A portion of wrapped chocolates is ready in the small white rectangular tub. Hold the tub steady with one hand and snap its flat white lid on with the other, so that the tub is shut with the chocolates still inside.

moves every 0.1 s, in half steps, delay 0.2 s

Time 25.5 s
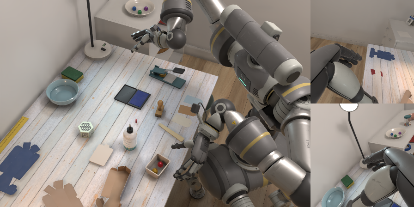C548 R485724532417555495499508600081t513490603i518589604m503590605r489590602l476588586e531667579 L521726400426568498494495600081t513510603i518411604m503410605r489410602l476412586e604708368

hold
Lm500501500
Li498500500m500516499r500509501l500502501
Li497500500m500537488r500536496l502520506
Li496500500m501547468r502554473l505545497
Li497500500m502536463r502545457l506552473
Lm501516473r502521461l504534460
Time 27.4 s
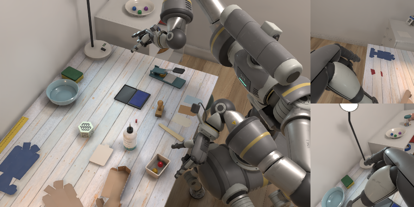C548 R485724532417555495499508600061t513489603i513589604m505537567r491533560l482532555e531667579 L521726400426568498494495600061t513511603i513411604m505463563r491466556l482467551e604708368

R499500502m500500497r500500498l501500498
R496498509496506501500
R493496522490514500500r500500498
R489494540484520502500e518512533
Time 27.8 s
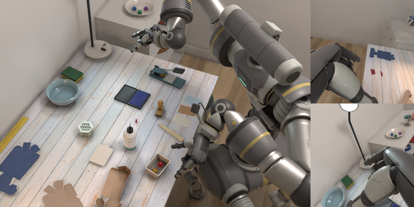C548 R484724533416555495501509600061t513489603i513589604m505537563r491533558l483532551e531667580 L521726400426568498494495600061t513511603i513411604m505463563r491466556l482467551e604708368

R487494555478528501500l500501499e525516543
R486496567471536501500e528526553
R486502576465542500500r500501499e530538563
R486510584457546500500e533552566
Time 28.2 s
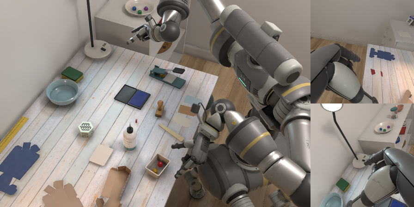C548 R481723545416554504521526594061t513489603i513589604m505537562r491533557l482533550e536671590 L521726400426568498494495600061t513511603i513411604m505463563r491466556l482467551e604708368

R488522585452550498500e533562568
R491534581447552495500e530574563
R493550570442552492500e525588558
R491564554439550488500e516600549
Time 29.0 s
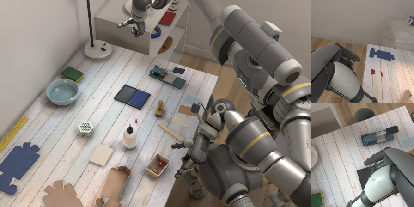C548 R477744571433574508574566513061t513489603i513589604m505537562r492534556l482533550e544709613 L521726400426568498494495600061t513511603i513411604m505463563r491466556l482467551e604708368

R477576432444526473500e458604473
R473560410448518474500e449592459
R476550395454512472500e444578448
R475536385460508471500e439564439
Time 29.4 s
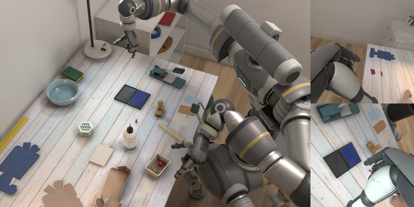C548 R472760556450585486585545472061t513489603i513589604m505537562r492534556l482533550e535732607 L521726401426568498494495600061t513511603i513411604m505463563r491466556l482467551e604708368

R479520384467502473500e440548433
R484508386473498476500e444536432
R488500394478498479500e449524434
R492496403483498482500e456514441
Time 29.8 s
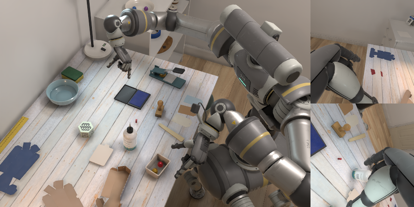C548 R469766530468588464591517461061t513489603i513589604m505537562r492534556l482533550e522743593 L521726400426568498494495600061t513511603i513411604m505463563r491466556l482467551e604708368

R496490417488496486500e464506447
R500488434491496490500e471502458
R501492452494496491500e480500468
R499496471
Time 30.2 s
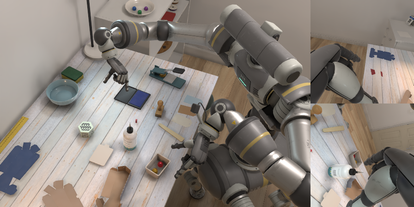C548 R468764510480587455593502463061t513489603i513589604m505537562r492534556l482533550e514745581 L521726400426568498494495600061t513511603i513411604m505463563r491466556l482467551e604708368

R500496485
R501498498
hold
hold
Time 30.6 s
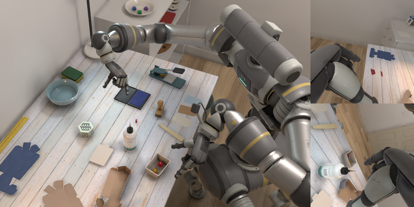C548 R468763507482587454593500464061t513489603i513589604m505537562r492534556l482533550e512745578 L521726400426568498494495600061t513511603i513411604m505463563r491466556l482467551e604708368

R498502499 L498502500
R494506491 L489510505500506500500
R489512482 L475522508500514500500
R483518473 L466528511500520502500
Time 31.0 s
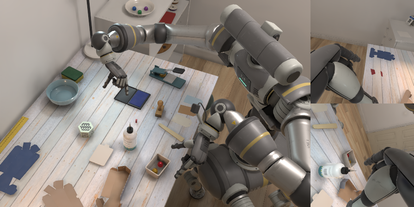C548 R467764506482587454593500464061t513489603i513589604m505537562r492534556l482533550e512745577 L519728401426568501497496600061t513511603i513411604m505463563r491466556l482467551e604709368

R479520466 L464530511500526502500
R476520461 L466528511500530500500
R473522459 L466526511500530502500
R473524459 L466526511500532502500
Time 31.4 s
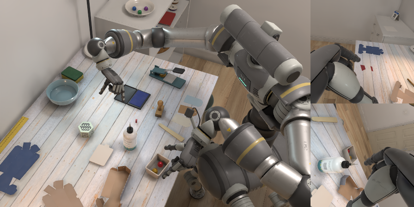C548 R463769498482587454593500464061t513489603i513589604m505537562r492534556l482533550e509747569 L512734404428567515517495598061t513511603i513411604m505463563r491466556l482467551e604712367

R473524457 L466526511500532502500
R473522457 L465526509500532502500
R473522459 L464528511500532502500e502508500
R476522463 L464528511502528501500
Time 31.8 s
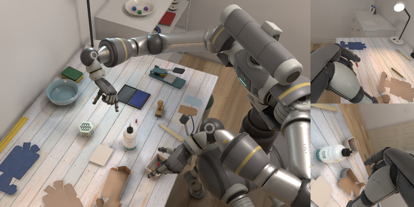C548 R457773490482587454593500464061t513489603i513589604m505537562r492534556l482533550e505747558 L505739406432567530537496593061t513511603i513411604m505463563r491466556l482467551e606716367

R479520466 L464528513500526500500
R483516473498500500500 L468526512500520500500
R487512483 L473522509500514502500
R494506491 L487512505
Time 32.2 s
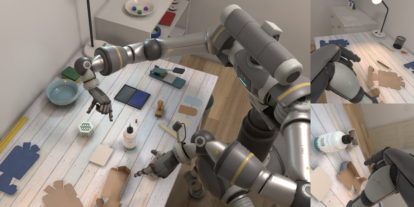C548 R453778482482587453593500464061t513489603i513589604m505537562r492534556l482533550e503746549 L497745409439566543554496584061t513511603i513411604m505463563r491466556l482467551e603718367

L496504501500502500500
hold
hold
R500504500 L500502500
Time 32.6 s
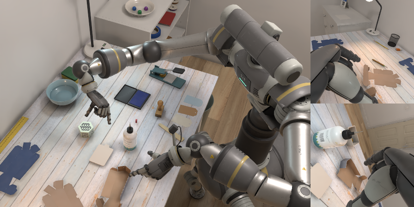C548 R452778481482586453593500464061t513489603i513589604m505537562r492534556l482533550e503746547 L495747410440566545557496582061t513511603i513411604m505463563r491466556l482467551e602719367

R500520500501500498500e493512506 L498518500501500498500e493568498
R498538500e483532516 L496538501e484640500
R496546499501500498500e478546528 L495548497e479666505
R498526499e481536530 L498526499e477652516
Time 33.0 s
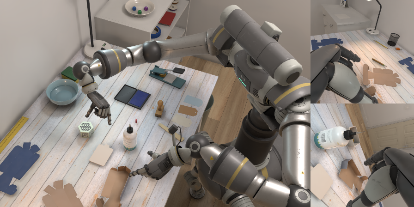C548 R452783482483587454593499464061t513489603i513589604m505537562r492534556l482533550e501749548 L495751410441566546557494582061t513511603i513411604m505463563r491466556l482467551e601734367

R502494501499500502500e489512523 L506496500499500504500e479622530
R504482501e499496511 L508484500e488570528
R502492500499500502500 Le495524514
hold
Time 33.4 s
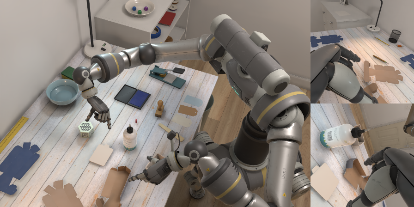C548 R452784481482587453593500464061t513489603i513589604m505537562r492534556l482533550e498753553 L496754410440566546557495582061t513511603i513411604m505463563r491466556l482467551e596759372

hold
R500508500 L501514506500506500500
R500514502 L503528514500516502500
R500522500 L504538517500524502500
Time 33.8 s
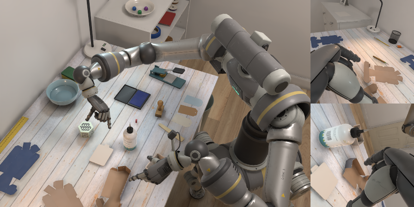C548 R452785481482586453593500464061t513489603i513589604m505537562r492534556l482533550e499754553 L496755411441566547559495581061t513511603i513411604m505463563r491466556l482467551e597760372

R500526500 L502540518500528500500
R500530500 L503540520500532500500
R500532502 L502538518500534502500
R500532500 L502536516500536502500
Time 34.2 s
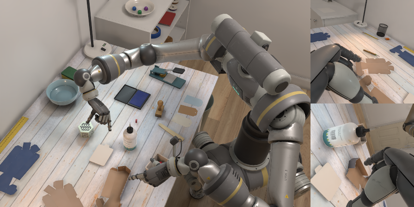C548 R452791481482586453593500464061t513489603i513589604m505537562r492534556l482533550e499756553 L497763415451566558574496567061t513511603i513411604m505463563r491466556l482467551e602762372

R500532500 L502532516500536502500
R500532500 L502530516500536500500
R500532500500500498500 L502530516500536500500
R500528500 L500528515500536502500
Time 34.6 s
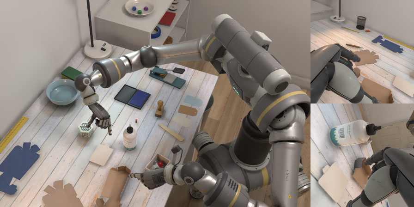C548 R452798481482587453593500464061t513489603i513589604m505537562r492534556l482533550e500758552 L498771419468565569589496545061t513511603i513411604m505463563r491466556l482467551e604762371

R500526500 L500528516500536502500
R500520500 L500526516500536502500e483502506
R500516500 L500528516500536502500
R500512500 L502528516500536502500
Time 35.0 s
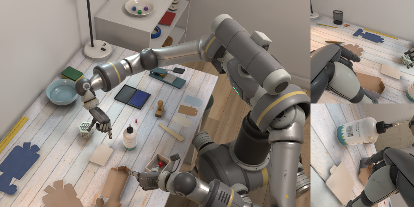C548 R452804481482587453593499464061t513489603i513589604m505537562r492534556l482533550e501760550 L498777423487564575598497519061t513511603i513411604m505463563r491466556l482467551e601762372

R500510500 L502530518500536500500
R500504500 L500528516498536500500
L500528518499536502500
L501530520500536502500
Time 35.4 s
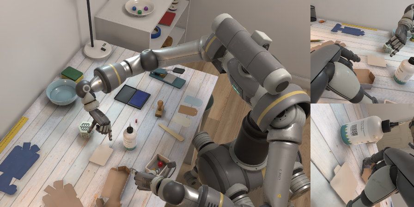C548 R452805481482587453593499464061t513489603i513589604m505537562r492534556l482533550e501761550 L499783427508564576600498492061t513511603i513411604m505463563r491466556l482467551e595766376

L501532520500536502500
L501534520500536502500
L501536522500534500500
L502538524500532500500
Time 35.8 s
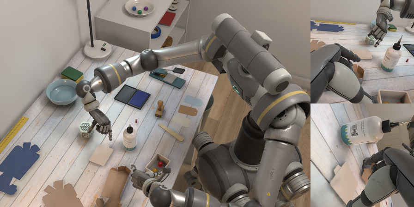C548 R452805481482587453593499464061t513489603i513589604m505537562r492534556l482533550e501761550 L500790431527564572594499465061t513511603i513411604m505463563r491466556l482467551e586770381

L504540524500530502500
L503542522499520502500
L505538519498512500500
L504532516
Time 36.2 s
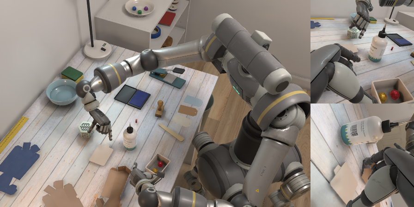C548 R452805481482587453593499464061t513489603i513589604m505537562r492534556l482533550e501761550 L501799436541565564584500446061t513511603i513411604m505463563r491466556l482467551e579773387

L503524512500502500500
L501512506
hold
L500500500
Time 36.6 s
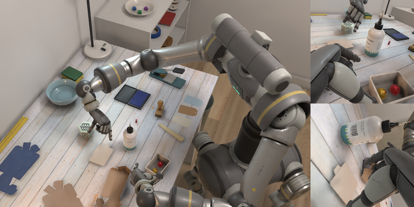C548 R452805481482587453593499464061t513489603i513589604m505537562r492534556l482533550e501761550 L501804438543565563583500444061t513511603i513411604m505463563r491466556l482467551e579775389

hold
R500502498 L500502502
R505508486 L506510507
R510514473 L511520512e508506498
R512526458502502501500 L517534518e513512501
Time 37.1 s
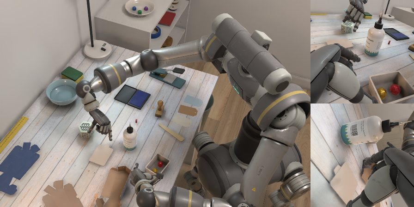C548 R452806480482586453593499464061t513489603i513589604m505537562r492534556l482533550e501761549 L502805439543565563583500444061t513511603i513411604m505463563r491466556l482467551e579776389

R512536450 L520542524502502500500e514518507
R507538455 L518542522
R501536471 L512534516
R498532484 L507526511
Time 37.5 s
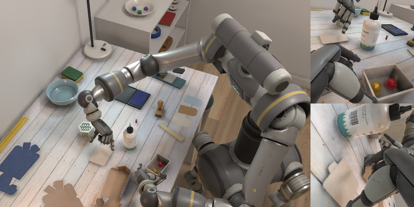C548 R455813471482587454593500463061t513489603i513589604m505537562r492534556l482533550e501764542 L506813444544564563582500443061t513511603i513411604m505463563r491466556l482467551e582779391

R500528492 L506524509
R499522496 L504518507
R500518500 L503514505
R500512500 L503510503
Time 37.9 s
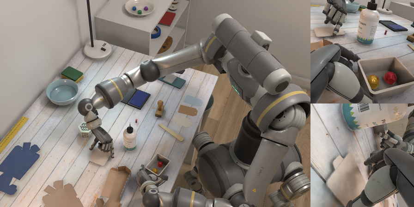C548 R455819468482587454593500463061t513489603i513589604m505537562r492534556l482533550e502765537 L507818446544564563582500443061t513511603i513411604m505463563r491466556l482467551e583781392

R500508500
L500502500
hold
hold
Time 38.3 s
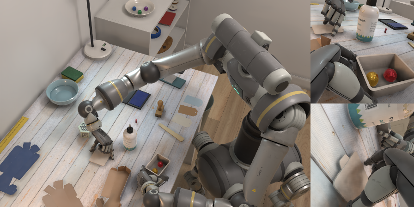C548 R455821468481587454593500463061t513489603i513589604m505537562r492534556l482533550e502766537 L508820446544564563582500443061t513511603i513411604m505463563r491466556l482467551e583782393

R500502500 L500502502
R500504500498500500500t500502500i500499500 L500504502t500498501i500502501
Rt500505501i500496501 L500504500498500500500t500495501i500505501
Rt500508501i500492501 Lt500492501i500508501
Rt500510501i500490501 Lt500490501i500509501
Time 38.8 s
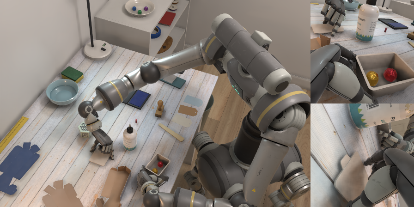C548 R455821468481586453593500463058t512491603i513588604m505537562r492534556l482533550e502766537 L508820446544564563582500443058t513509604i513413605m505463563r491466556l482467551e583782393

Rt500511501i500488501 Lt500490500i500510500
Rt500512500i500493500 Lt500495501i500511500
Rt501502501i500497501 Lt500502500i500506501m500500499l500500499
Rt502508501i501490501m500500499r500500499 Lt499497501i500509501m500500497r500500497l501500498
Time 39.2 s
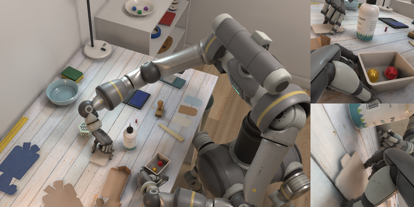C548 R455821468481586453593500463046t511500604i512580605m505537562r492534556l482533550e502766537 L508820446543565563582500443041t513498606i513425605m505463563r491466556l482467551e583782393

Rt502514501i501482501m500500497r500500497l500500498 Lt500487502i501512501
Rt502520500i501478500 Lt501484502m500500497l501500498
Rm500500497 Lt501484501i501515499m500500497r500500498l501500498
Ri502480500m500500497r500500498l501500498 Lr500500498
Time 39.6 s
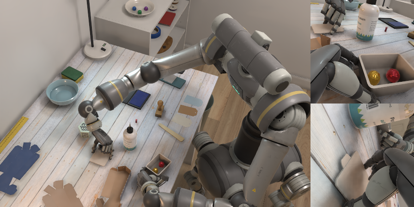C548 R455821468481586453593500463045t511500605i512578605m505537560r492534554l482533548e502766537 L508820446543565563582500443041t512498606i513427606m505463560r492466553l482467549e583782393

R500500500r500500498 Lt500489500i500517498m500500497r500500498l500500498
R500492500m500500497r500500498l501500498 Lr500500498l500500498
R500478500502500500500 L500502500
R501456496m500500498r500500498l500500498 Lt501487501i501514499m500500498r500500498l500500498
R504440493m500500498r500500498
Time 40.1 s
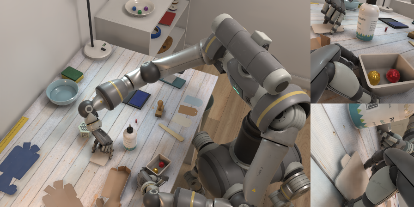C548 R455820468481587454593500463045t512500605i513578605m505537556r492533551l483533546e502765538 L508820446543565563582500443039t512497606i513429606m505463556r492466551l482467546e583782393

R509422485500502500500
R514410474 Lm500499498r500499498l500499499
R525410461500504500500t501520500m500501498r500501498l500501499
R537418452500506498500
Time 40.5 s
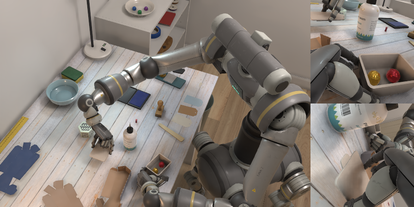C548 R456805466481587454593501462045t512500605i513578605m505537554r492533549l482533544e500761542 L508820446543565563582500443039t513497606i513429606m505463554r492466549l482467544e583782393

R552432446500508498500
R566448444500508500500
R580466449498510500500
R590482457498510500500
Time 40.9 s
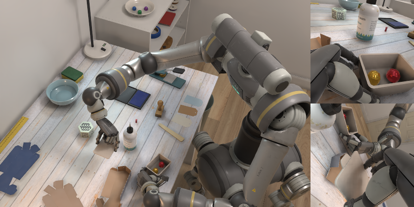C548 R466789455479587455591500458045t512500605i513578605m505538553r492534548l482534543e499758543 L508821446543565563582500443039t513497606i513428606m505462553r492465548l482466544e583782393

R598498473500510498500
R600512489500512498500
R598526506500512500500
R596536519500508500500
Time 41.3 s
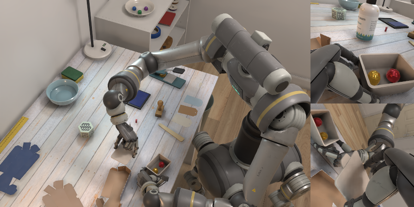C548 R489786448475587457586500449045t512500605i513578605m505538552r492534548l482534543e501762548 L508821446543565563582500443039t513497606i513428606m505462553r492465548l482466544e583782393

R588546532500506498500
R580552538498506499500 Lt500488501r500499499l500499499
R567552539500506500500
R554548536
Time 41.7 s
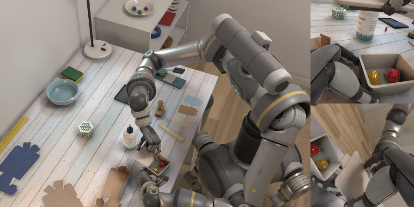C548 R506794453472587458583500445045t512500605i513578605m505538552r492534548l482534543e508769559 L508821446543565563582500443039t513497606i513428606m505462553r492465548l482466544e583782393

R540540529
R531534523
R522524515
R515518511
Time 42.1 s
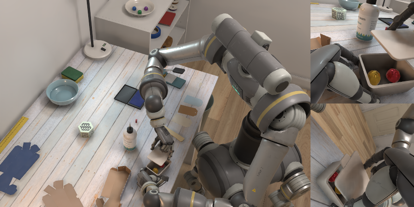C548 R517804460471587459582500443045t512500605i513578605m505538552r492534548l482534543e513772567 L508821446543565563582500443040t513497606i513428606m505462553r492465547l482465543e583782393

R508510506
R503506505
R500504502
R500502500
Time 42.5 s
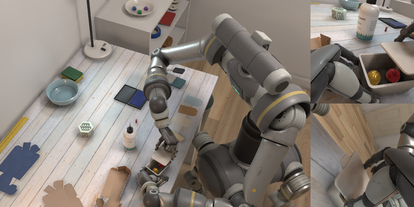C548 R520807463471587459582500443045t512500605i513578605m505538552r492534548l482534543e515773569 L508821446543565563582500443040t513497606i513428606m505462553r492465547l482465543e583782393

hold
hold
R493500489498504500500
R487502481498508500500
